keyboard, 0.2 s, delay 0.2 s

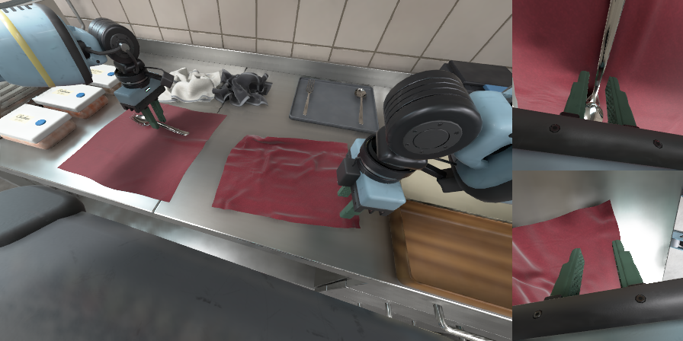R 177 336 163, -1 100 0, -16 0 -99, 36. L -293 367 444, 0 100 0, -35 0 -94, 22. Base. Head 17 54. Camera 391, 0 81 58, 100 0 0

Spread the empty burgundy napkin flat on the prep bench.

L> r10
